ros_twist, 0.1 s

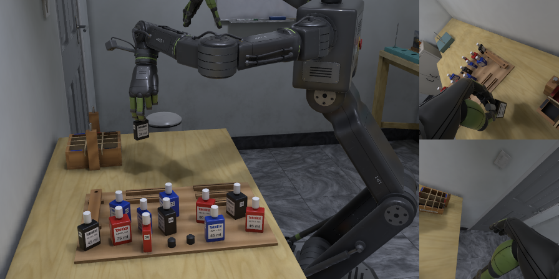R 424 52 385, 0 0 -100, 100 0 0, 96, tips 15 -12 123, 21 106 124, 4 106 125, -13 107 122, -28 104 102. L 465 417 184, 6 -18 -98, 29 -94 19, 9, tips 15 -36 124, 23 -61 125, 7 -59 124, -10 -43 56, -22 -42 51. Base. Camera -165 1526 611, 33 -87 -37, -93 -36 0

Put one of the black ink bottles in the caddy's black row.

right_twist: {linear: {x: 0.000, y: 0.000, z: 0.000}, angular: {x: 0.00, y: 0.00, z: 0.00}}
right_gripper: {position: 0.096}
right_thumb: {thumb_x: 0.000, thumb_y: 0.000, thumb_z: 0.000}
right_index: {index_x: 0.000, index_y: 0.000, index_z: 0.000}
right_middle: {middle_x: 0.000, middle_y: 0.000, middle_z: 0.000}
right_ring: {ring_x: 0.000, ring_y: 0.000, ring_z: 0.000}
right_little: {little_x: 0.000, little_y: 0.000, little_z: 0.000}
left_twist: {linear: {x: 0.207, y: -0.127, z: -0.010}, angular: {x: 0.01, y: 0.00, z: -0.37}}
left_gripper: {position: 0.000}
left_thumb: {thumb_x: 0.000, thumb_y: 0.000, thumb_z: 0.000}
left_index: {index_x: 0.000, index_y: 0.000, index_z: 0.000}
left_middle: {middle_x: 0.000, middle_y: 0.000, middle_z: 0.000}
left_ring: {ring_x: 0.000, ring_y: 0.000, ring_z: 0.000}
left_little: {little_x: 0.000, little_y: 0.000, little_z: 0.000}
cmd_vel: {linear: {x: 0.000, y: 0.000}, angular: {z: 0.00}}
